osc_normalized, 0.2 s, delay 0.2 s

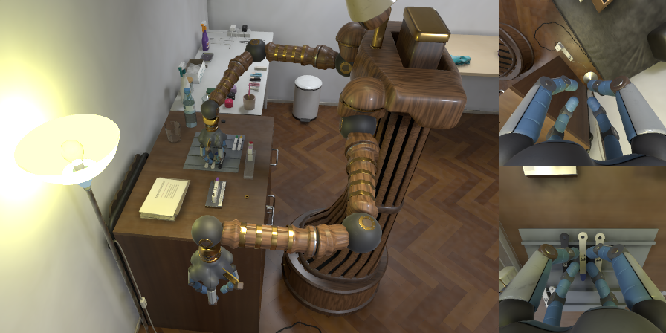R 677 16 878, 0 0 -100, 73 -68 0, 26, tips 0 -23 179, 23 0 179, 0 23 179, -22 0 179. L 502 780 1018, 0 0 -100, -17 99 0, 33, tips 0 26 179, 26 0 179, 0 -26 178, -27 0 179. Base. Camera 311 1361 2062, 10 -74 -67, -99 -14 0

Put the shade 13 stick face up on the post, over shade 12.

[0.000, -0.001, 0.002, 0.000, 0.000, 0.000, 0.76, 0.000, 0.019, 0.000, -0.012, 0.000, -0.001, 0.000, -0.015, -0.001, 0.016, 0.000, 0.000, 0.000, 0.000, 0.000, 0.000, 0.000, 0.000, 0.66, 0.000, 0.000, 0.000, 0.000, 0.000, 0.000, 0.000, 0.000, 0.000, 0.000, 0.000, 0.000, 0.000, 0.000, 0.000]
